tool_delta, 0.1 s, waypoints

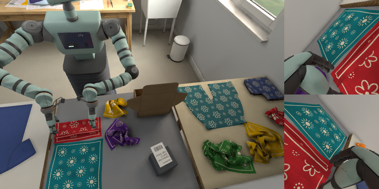R -450 861 373, 0 100 0, 18 0 -98, 66, tips 12 -1 105, 17 77 106, 4 79 105. L -242 860 414, 0 100 0, -18 0 98, 60, tips 13 -4 105, 17 -76 107, 3 -79 105. Base. Camera 1704, 5 80 59, 100 -6 0

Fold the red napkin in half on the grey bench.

R500484508499500501486t500506499i500490499m500488500 L501517507500500500486t500490500i500505499m500512500 B500500500
